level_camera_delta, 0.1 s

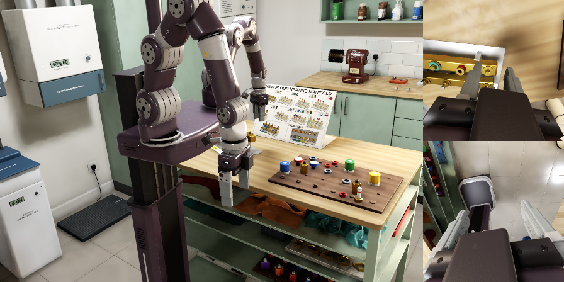R 35 490 860, 0 100 0, -48 0 -88, 94. L 202 582 1749, 0 100 1, 40 1 -92, 42. Base. Camera 759, -2 37 93, 100 6 0

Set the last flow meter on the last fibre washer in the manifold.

R500500500500500500500 L526506454499490499500 B500500500
